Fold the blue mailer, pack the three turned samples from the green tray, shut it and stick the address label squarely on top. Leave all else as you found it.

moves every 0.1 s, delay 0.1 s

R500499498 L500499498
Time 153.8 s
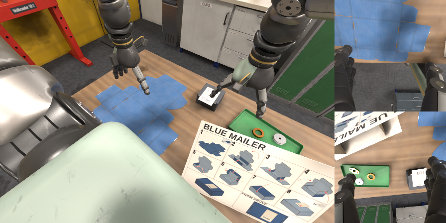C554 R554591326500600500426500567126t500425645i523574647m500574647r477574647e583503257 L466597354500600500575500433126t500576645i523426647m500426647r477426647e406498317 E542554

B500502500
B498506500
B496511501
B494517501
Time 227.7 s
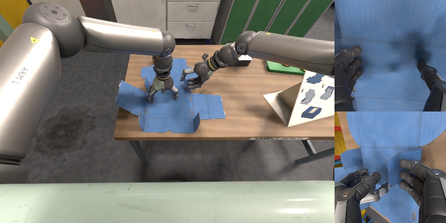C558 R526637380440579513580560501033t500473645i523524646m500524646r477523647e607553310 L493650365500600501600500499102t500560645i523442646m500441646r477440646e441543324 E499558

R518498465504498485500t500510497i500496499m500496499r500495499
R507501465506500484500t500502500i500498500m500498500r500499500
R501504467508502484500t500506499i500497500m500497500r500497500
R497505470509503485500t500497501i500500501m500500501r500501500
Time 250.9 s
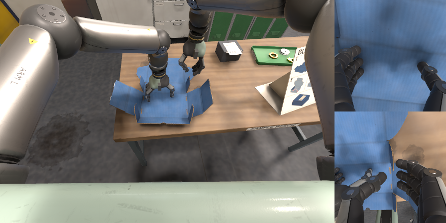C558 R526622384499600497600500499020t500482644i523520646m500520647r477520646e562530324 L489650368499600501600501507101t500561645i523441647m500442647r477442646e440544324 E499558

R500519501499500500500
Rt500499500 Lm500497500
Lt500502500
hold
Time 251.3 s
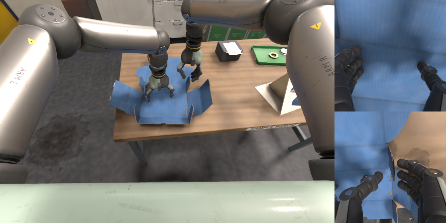C558 R525631384500600495600500499025t500477645i523521646m500520647r477520646e558536325 L489650368499600501600501507101t500560645i523441647m500442647r477441647e440544324 E499558

R501502501 L498518498501500500500
R502510502499500500500 L499517497506501501500
R503519502498500500500 L499516495512501503500m500496500
R501523501 L500515495516502504500m500499500
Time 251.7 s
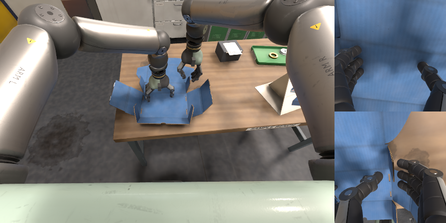C558 R526632384500600495600500499026t500477645i523521646m500521647r477520646e558537325 L488650368498600504600501507102t500561645i523441647m500441647r477442646e439544324 E499558

R499521501 L500514495516503504500t500501501m500501500
R499513501 L499515496510503502500m500502500r500505503
L499515497504502501500
R500501500 Lr500505503
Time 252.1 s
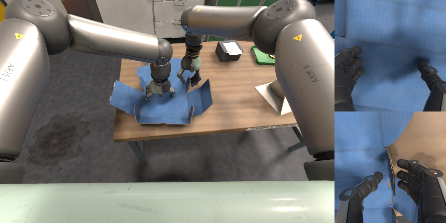C558 R526640385500600493600500499026t500477645i523521646m500521647r477520647e556542326 L489649367494597523600504507103t500560645i523441647m500440647r477441646e436541324 E499558

Rt500502500i500499500m500498500r500498500 Lt500501500
Rt500505500i500495500m500495500r500495500
Rt500505500m500495500
Rt500505500i500495500m500495500r500495500 Lr500506502
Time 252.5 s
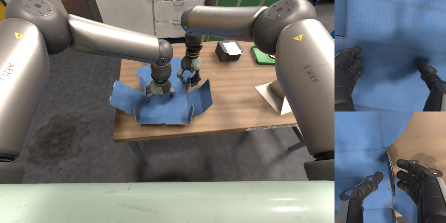C558 R526640384500600493600500499022t500479645i523520646m500519647r477519647e556542325 L489649367494597524600504507101t500560645i523441647m500441647r477441646e436541324 E499558

Rt500505500i500495500m500495500r500495500
Rt500505500i500495500m500495500r500495500
Rt500505500i500495500m500495500r500495500
Rt500505500i500495500m500495500r500495500 Lr500507502
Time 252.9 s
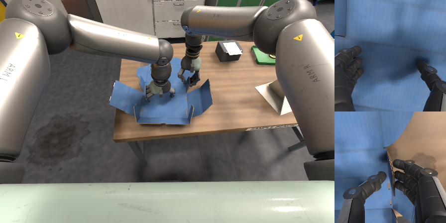C558 R526640384500600493600500499010t500485645i523513647m500513647r477513647e556542325 L489649367494597524600504507101t500560645i523441647m500441647r477441646e437541323 E499558

Rt500505500i500495500m500495500r500495500
Rt500505500i500495500m500494500r500495500 Lt500502501
R500501499t500505500i500495500r500495500 L498516498501502500500
R499500493505500500500t500505498i500498499m500497499r500498499 L499515497507503502500
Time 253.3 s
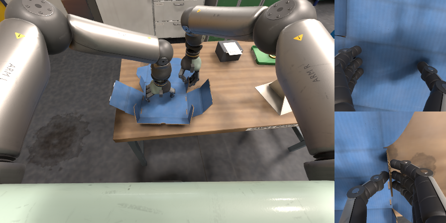C558 R526640384500600493600500499001t500489645i523508647m500508647r477508647e556542325 L489649367494597524600504507102t500560645i523441647m500441647r477441646e437541324 E499558

R498499486510500500500t500513493i500494497m500494497r500494497 L499514495513504504500
R499498480514500500500t500521487i500490494m500489494r500490494 L500513495516504504500t500501500r500506503
R499500477516500500500t500521487i500489495m500488494r500488494 L500513495515504504500
R498503475516499500500t500521488i500488495m500487494r500487494 L499513497510503503500
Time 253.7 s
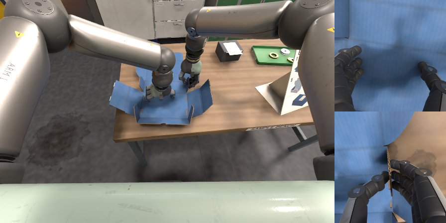C558 R526639380501600507600499499000t500491644i523507646m500507647r477507647e570537324 L489648366491592539600507506102t500560645i523441647m500441647r477441646e437540323 E499558

R498506475515499500500
R497510475514499500500 Lr500508502
R498514475514499500500r500488494 L498513501500501501500
R499518476513499500500
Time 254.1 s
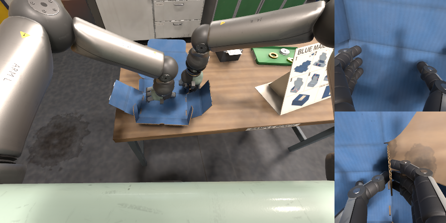C558 R525639373501594533600500499000t500492644i523507646m500507647r477507647e582535321 L489648365490588546600508505101t500560645i523441647m500441647r477440647e439540324 E499558

R499520479510500500500 Lr500508501
R499520483508500500500
R499519487507499500500 Lt500502500
R500516491504499500500
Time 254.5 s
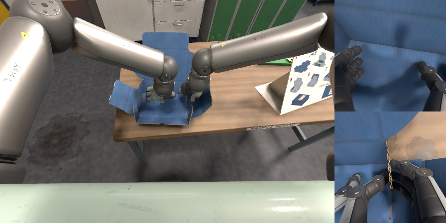C558 R525643366500586551600500499000t500493643i523507646m500507647r477508647e585538321 L489648366490588547600508505101t500560645i523441647m500441647r477441647e439540324 E499558

R500511496500500500500 Lt500502500r500508502
hold
Lr500509502
L498511500t500499500i500502500m500502500r500506501
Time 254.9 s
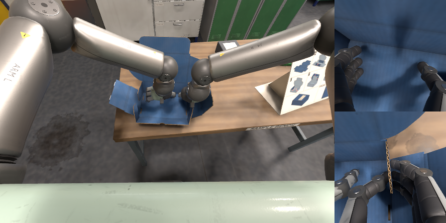C558 R525645364500583556600500499000t500493643i523507646m500507647r477508647e585540322 L489648366490588547600508505102t500560645i523441647m500441647r477441646e439540324 E499558

L498499498t500495500i500505500m500505500r500507500
L498485495t500491500i500508500m500508500r500509500
L495466491501502498500t500488500i500510500m500510500r500510500
L490455484501504496500i500511500m500511500r500510500
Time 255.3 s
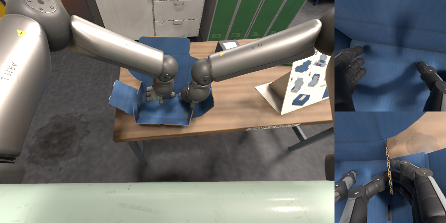C558 R525645363500583555600500499000t500493643i523507646m500507647r477508647e585539320 L489646364490588546599509505094t500557645i523446647m500445647r477447647e438538323 E499558

L480458477501506492500t500493500i500512500m500511500r500511500
L473466474502508488500t500494500i500512500m500512500r500511500e431476479
L471473478501508483500t500493500i500512500m500512500r500511500e417484469
L473478481499508480500t500492500i500511500m500512500r500511500e410501460
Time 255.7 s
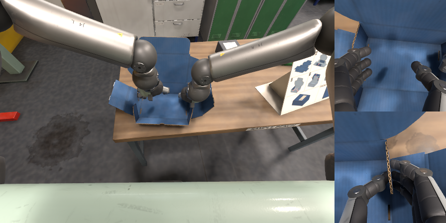C558 R525645363500583555600500499000t500493643i523507646m500507647r477508647e584539320 L482628355504587549600497496071t500548645i523460647m500459647r477460647e417525317 E499558

L476483486498509477500t500491500i500511500m500511500r500512500e408518450
L480488492498509475500t500491500i500506500m500510500r500510500e417532444
L482492495497508473500t500490500i500505500m500505500r500505500
L483494495497508471500t500489500i500504500m500504500r500504500
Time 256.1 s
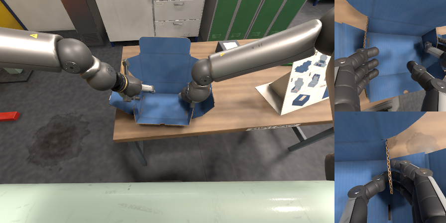C558 R525645363500583555600500499000t500493643i523507646m500508647r477508647e585539321 L473620348538581545592465485049t500539645i523472647m500472647r477473647e380531296 E499558

L485495493497509469500t500495500i500501500m500501500r500501500
L492499487498510469500t500491498i500506499m500507499r500506499
L498503482498510469500t500499500i500502500m500501500r500501500
L503506479499509471500t500496500i500501500
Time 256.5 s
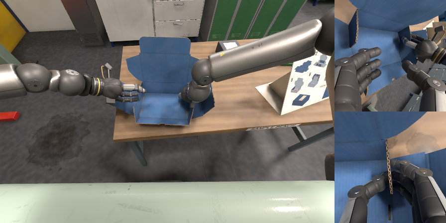C558 R525645363500583556600500499000t500493643i523507646m500508647r477508647e585540321 L469617344575557534566428477036t500530645i523476646m500477646r477477646e362547274 E499558

L505508481499508475500t500496500i500502500m500501500r500501500
L504513492499505484500t500487497i500506499m500506499r500506499
L504515504499502492500t500499500i500499500m500499500r500499500
L504510513496501497500t500501501
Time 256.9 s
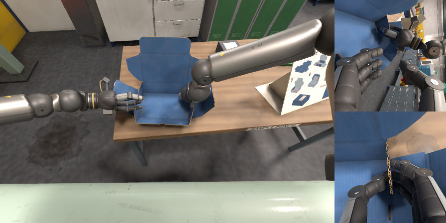C558 R525645363500583556600500499000t500493643i523507646m500508647r477508647e585540321 L470620337593528524534410472027t500524644i523479646m500479646r477479646e360557271 E499558

L504505517493500499500r500492502
L504505519492500499500r500489502
L504507519491500499500r500487502
L504508519491500499500r500486502
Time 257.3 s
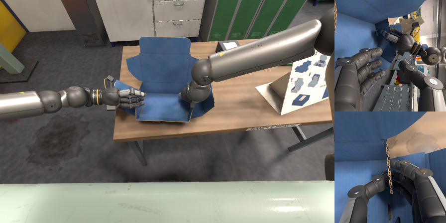C558 R525645363500583556600500499000t500493643i523507646m500508647r477508647e585540321 L472621344594526521531407479030t500524645i523477646m500477646r477485645e364558278 E499558

L503509519491499499500r500485502
L503511517493499499500r500485502
L503513516494500499500r500485502
L502514516494500499500
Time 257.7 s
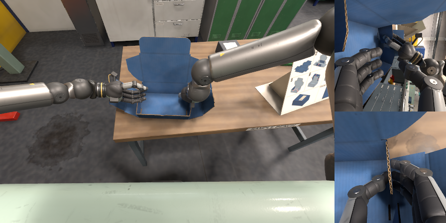C558 R525645363500583556600500499000t500493643i523507646m500508647r477508647e585540321 L473623352594527518529405491030t500525645i523477646m500477646r477480646e368560284 E499558

L503515513495499499500r500486501
L505515507497499499500r500487501
L504515503498499500500
L502515501i500492502r500489501
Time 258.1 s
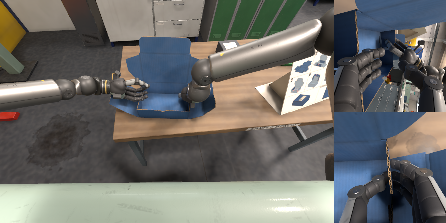C558 R525645363500583556600500499000t500493643i523507646m500508647r477508647e585540321 L474627358595527516528404496030t500525645i523483645m500477646r477476647e372563290 E499558

Li500488502
L500513500i500486503
Li500484503
Li500482503
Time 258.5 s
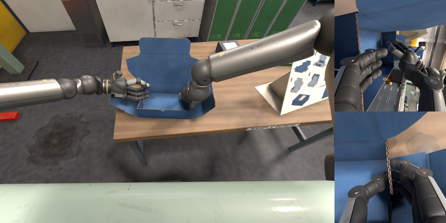C558 R525645364500583556600500499000t500493643i523507646m500508647r477508647e585540322 L475627359594528517529404496030t500525645i523486645m500477646r477477647e372563291 E499558

Li500481503
Li500479503
Li500478502
Li500477502
R501505501t500525485i500485493m500483492r500483491 Li500476502
R501502501t500526484i500484493r500482491 L498512500i500476502
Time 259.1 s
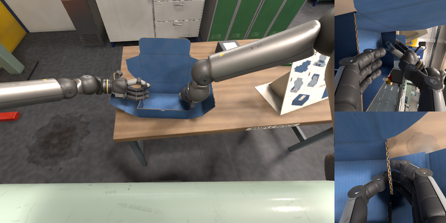C558 R525645364500583556600500499000t500493643i523507646m500508647r477508647e585540322 L475627359594528517530405496030t500525645i523483646m500477646r477476647e372563291 E499558

Rt500514493i500492497m500491496r500491496 Li500475502
R500502501t500499500i500500501m500500501r500499500 Li500475501r500491501
Ri500501500m500501500r500501500 Li500474501
Ri500501500 Li500474501r500493501
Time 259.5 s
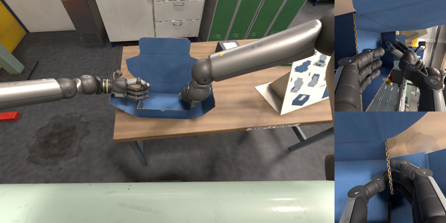C558 R525645364500583555600500499000t500492643i523507646m500508647r477509648e585540321 L475626359594529517530405496030t500525645i523480646m500477646r477474647e372562290 E499558

Rt500500499i500501499m500501499r500501499 Li500474501
Rt500499500i500501500r500501500 Lr500494501
Rt500495500i500505500m500505500r500506500 Li500474501r500495500
Rt500489501i500509500m500509500r500511499
